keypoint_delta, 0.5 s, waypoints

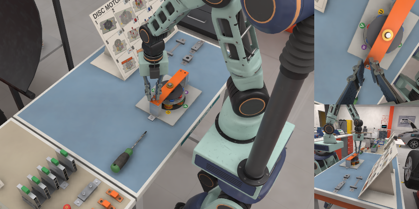R -5 942 891, 0 100 0, 99 0 11, 17. Base. Camera 1039, 1 75 67, 100 -1 0

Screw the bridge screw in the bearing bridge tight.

R493499495528500472474501526 B500500500
